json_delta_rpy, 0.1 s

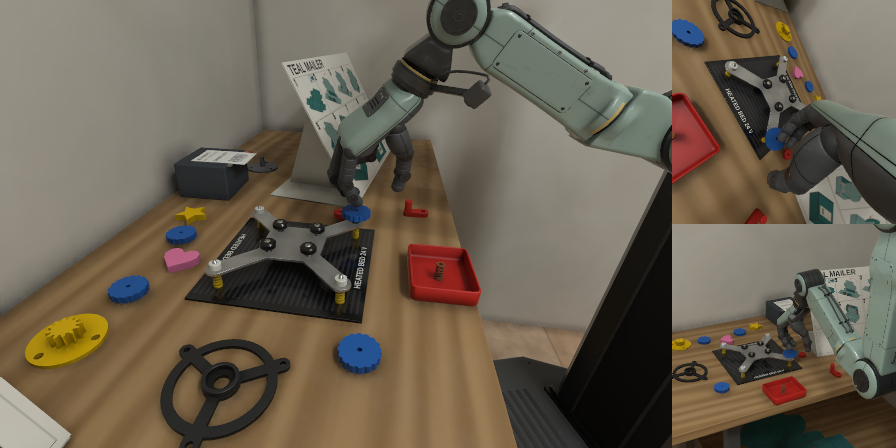R 450 -146 91, -22 -28 -93, 97 -3 -22, 52, tips 19 21 149, 31 92 150, 8 92 150, -13 48 79. Camera 611 375 317, -16 -86 -48, -99 17 2

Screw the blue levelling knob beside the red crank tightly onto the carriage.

{"arm": {"position": {"x": 4.1, "y": 1.1, "z": -0.9}, "rotation": {"roll": 2.8, "pitch": -0.6, "yaw": 7.6}}}
